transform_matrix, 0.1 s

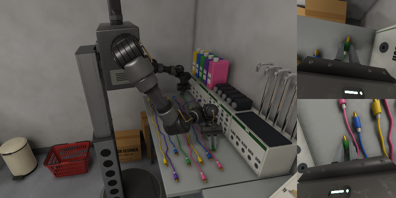R 486 -267 16, -6 -42 -90, -99 13 1, 16. L 568 422 16, 5 42 -91, 99 -13 0, 16. Base. Camera 16 -959 745, 15 87 -46, 98 -20 -6
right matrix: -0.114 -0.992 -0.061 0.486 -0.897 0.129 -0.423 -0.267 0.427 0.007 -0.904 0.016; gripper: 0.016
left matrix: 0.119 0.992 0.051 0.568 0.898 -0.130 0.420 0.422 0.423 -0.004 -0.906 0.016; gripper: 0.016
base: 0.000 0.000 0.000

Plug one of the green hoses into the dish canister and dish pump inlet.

right matrix: -0.062 -0.998 0.012 0.488 -0.904 0.051 -0.424 -0.265 0.423 -0.038 -0.905 0.033; gripper: 0.000
left matrix: 0.166 0.979 0.114 0.568 0.892 -0.199 0.406 0.419 0.420 0.034 -0.907 0.032; gripper: 0.000
